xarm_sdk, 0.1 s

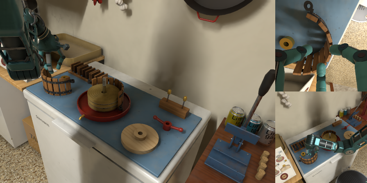R 450 270 150, -1 -1 -100, -92 39 1, 38, tips 0 -28 153, 23 13 153, -23 13 153. Base. Camera -188 -418 611, 78 30 -54, 41 -91 8
arm.set_servo_cartesian([450.0, 269.9, 150.3, 179.4, -0.8, -113.2])
arm.set_gripper_position(216)
arm.move_thumb(0.0, -27.6, 152.5)
arm.move_index(23.2, 13.4, 152.6)
arm.move_middle(-23.2, 13.4, 152.6)
base.move(0.0, 0.0, 0.0)

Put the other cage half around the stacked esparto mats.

arm.set_servo_cartesian([433.6, 306.9, 145.7, 180.0, -0.2, -112.2])
arm.set_gripper_position(215)
arm.move_thumb(0.0, -27.7, 152.5)
arm.move_index(23.4, 13.2, 152.5)
arm.move_middle(-23.4, 13.2, 152.6)
base.move(-0.1, 0.0, 0.0)
